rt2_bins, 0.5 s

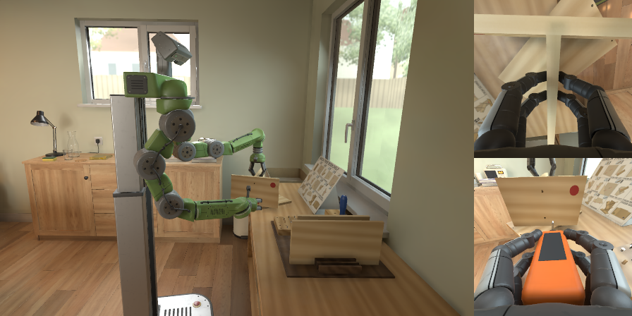R 433 89 850, 41 87 -26, 90 -43 1, 32, tips 19 -24 146, 18 24 146, -18 26 146, -18 -25 145. L 535 384 907, 2 1 -100, -90 43 -2, 7, tips 19 11 145, 18 -12 145, -18 -13 145, -18 11 145. Base. Camera 118 -1210 1362, 17 96 -20, 98 -17 1

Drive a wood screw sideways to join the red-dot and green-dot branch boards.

0 110 151 80 173 109 124 221 128 128 128 128 128 128 128 128 128 128 128 128 128 128 128 128 128 128 255 128 128 128 128 128 128 128 128 128 128 128 128 128 128 128
